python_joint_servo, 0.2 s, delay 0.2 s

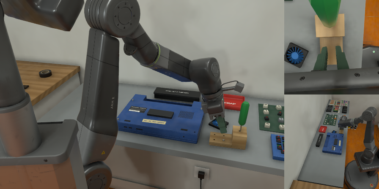R joints 49 27 96 -21 48 67, 281 -440 883, -8 -31 -95, -97 24 0, 17. Torso joints 326. Base. Camera -486 -192 1438, 88 3 -47, 0 -100 -5
arm.servo_j([0.858, 0.463, 1.684, -0.364, 0.833, 1.177])
arm.gripper.move(0.017)
torso.move(0.326)
base.move(0.000, 0.000, 0.000)

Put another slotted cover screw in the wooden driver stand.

arm.servo_j([0.694, 0.501, 1.542, -0.362, 0.995, 1.347])
